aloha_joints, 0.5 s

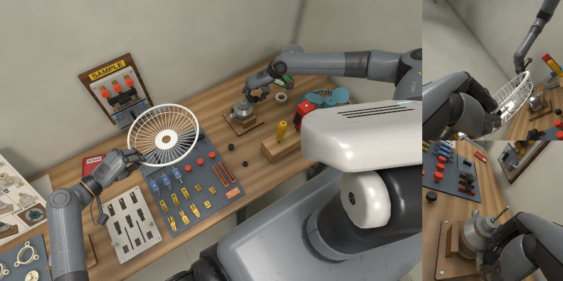R joints 45 76 -63 99 101 -38 -34, 574 -281 100, 0 0 -100, 58 82 0, 21, tips 17 27 124, 25 64 124, 6 65 124, -13 40 66. L joints -3 54 4 113 126 -59 -68, 490 209 230, 24 -64 -73, -25 68 -69, 0, tips 17 -42 123, 24 -54 124, 6 -51 124, -14 -43 57. Torso joints 721. Base. Camera 58 140 928, 47 -18 -87, -50 -86 -9
[-0.058, 0.947, 0.068, 1.965, 2.207, -1.021, -1.195, 0.00, 0.017, -0.042, 0.123, 0.024, -0.054, 0.124, 0.006, -0.051, 0.124, -0.014, -0.043, 0.057, 0.786, 1.318, -1.099, 1.727, 1.769, -0.664, -0.592, 0.22, 0.017, 0.027, 0.124, 0.025, 0.064, 0.124, 0.006, 0.065, 0.124, -0.013, 0.040, 0.066, 0.721, 0.000, 0.000, 0.000]

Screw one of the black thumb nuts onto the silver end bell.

[-0.059, 0.945, 0.070, 1.965, 2.209, -1.022, -1.198, 0.01, 0.027, -0.088, 0.091, 0.021, -0.022, 0.102, 0.007, -0.024, 0.104, -0.014, -0.043, 0.057, 0.786, 1.318, -1.099, 1.727, 1.766, -0.664, -0.591, 0.01, 0.019, 0.051, 0.116, 0.024, 0.051, 0.121, 0.006, 0.053, 0.120, -0.013, 0.040, 0.064, 0.721, 0.000, 0.000, 0.001]
